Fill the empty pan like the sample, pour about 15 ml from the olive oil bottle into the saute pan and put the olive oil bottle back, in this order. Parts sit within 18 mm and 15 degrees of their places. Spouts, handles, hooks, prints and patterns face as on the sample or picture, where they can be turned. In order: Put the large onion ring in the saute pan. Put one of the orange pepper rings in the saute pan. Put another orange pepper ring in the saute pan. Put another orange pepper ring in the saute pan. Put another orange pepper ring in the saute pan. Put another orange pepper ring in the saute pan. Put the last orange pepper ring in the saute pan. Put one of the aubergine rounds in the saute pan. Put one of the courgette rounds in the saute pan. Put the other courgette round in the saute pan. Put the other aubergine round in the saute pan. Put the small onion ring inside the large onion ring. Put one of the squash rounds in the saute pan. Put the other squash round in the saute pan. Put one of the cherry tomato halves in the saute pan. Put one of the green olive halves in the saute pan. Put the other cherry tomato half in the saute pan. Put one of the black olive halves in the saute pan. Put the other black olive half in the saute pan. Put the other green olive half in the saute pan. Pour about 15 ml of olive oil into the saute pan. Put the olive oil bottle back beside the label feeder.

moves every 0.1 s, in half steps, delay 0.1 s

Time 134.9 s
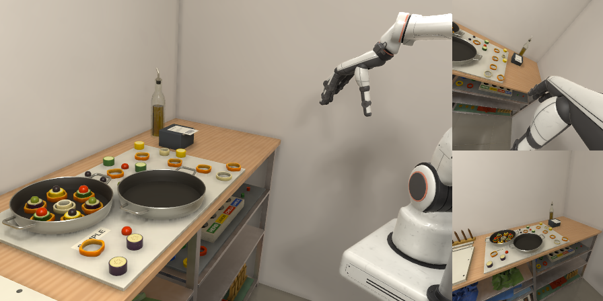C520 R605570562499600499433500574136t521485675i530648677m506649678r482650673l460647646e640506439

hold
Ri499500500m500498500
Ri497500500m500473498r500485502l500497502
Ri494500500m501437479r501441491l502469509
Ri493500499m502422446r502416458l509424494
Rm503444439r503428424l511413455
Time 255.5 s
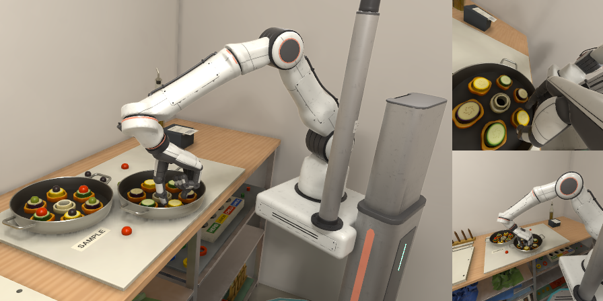C520 R473632502500600500573500568028t521532677i522601678m509561605r486557594l470556584e538522513

R503468500
R503490500
hold
R501500501
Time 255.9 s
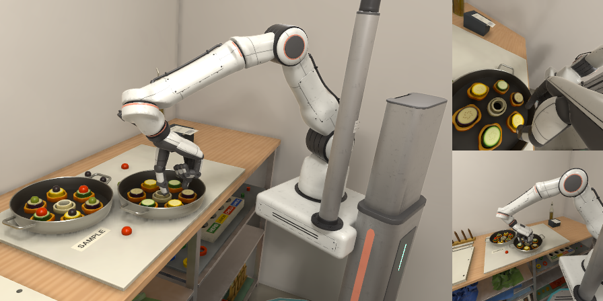C520 R474625502500600500573501568028t521532677i522601678m509562605r486557594l469555585e541520514

hold
Rt500495501i499507501
Rt500481503i499521503
Rt500468502i499537500
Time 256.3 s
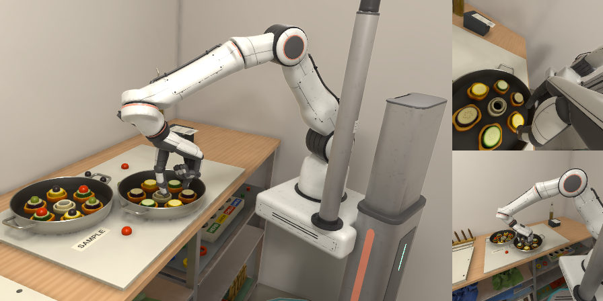C520 R474625502500600500573500568033t521529677i521605679m509562605r486557594l469555585e541520513

Rt501464499i501536497
Rt500470496i501525496
Rt500483496
hold
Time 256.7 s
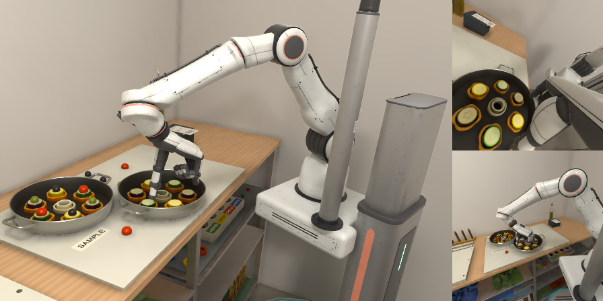C520 R474625502500600500573500568094t521489677i521647677m509562605r486557594l469555585e541520513

hold
hold
R489498517500494500500t500510501i500495501
R473498538500486500500t500515501i500489501
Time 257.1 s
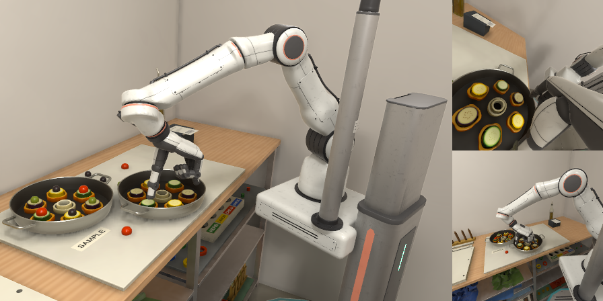C520 R473625502500600500573500569098t521485675i521647677m509562605r486557594l469555585e541520513

R455498565500480500500t500516501i500488501
R444498582500474500500t500513500i500491499
R437498589500472500500t500513500i500492499
R435500591501472501500t500514500i500489500
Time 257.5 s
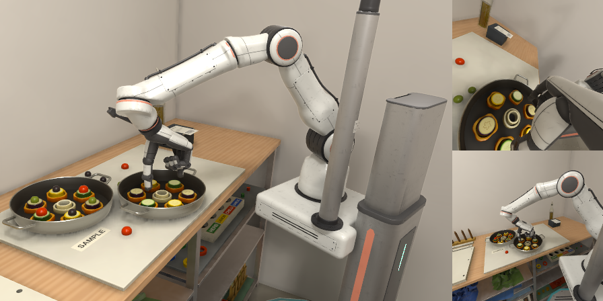C520 R463625517501600499560500580071t521504676i521631678m509562605r486557594l469555585e538521517

R435500591503470503500t500513500i500488500
R435498591503470503500t500511497i500488500
R434496592503470503500t500509493i500489496
R437498589503472503500t500509486i500488488
